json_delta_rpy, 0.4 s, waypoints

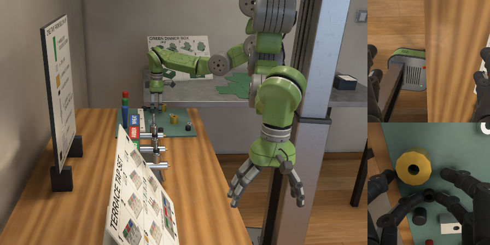R 481 -333 27, 0 0 -100, -13 99 0, 58, tips 18 -51 147, 18 23 147, -18 15 147, -18 -15 147. L 115 596 189, 0 0 -100, 99 13 0, 126, tips 18 74 147, 18 -74 147, -18 -74 147, -18 74 147. Base. Camera 278 1280 648, 4 -92 -39, -100 -6 4

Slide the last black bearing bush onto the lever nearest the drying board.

{"right": {"position": {"x": -0.7, "y": 0.1, "z": 22.3}, "rotation": {"roll": -0.1, "pitch": 0.0, "yaw": 0.4}, "thumb": {"thumb_x": 0.0, "thumb_y": -0.2, "thumb_z": 0.0}, "index": {"index_x": 0.0, "index_y": 0.1, "index_z": -0.8}, "middle": {"middle_x": 0.0, "middle_y": -5.8, "middle_z": -1.9}, "ring": {"ring_x": 0.0, "ring_y": 5.3, "ring_z": -1.8}}, "left": {"position": {"x": -0.2, "y": -0.1, "z": 0.1}}, "base": {"forward": 0.1, "left": 0.1, "turn_left": 0.0}}
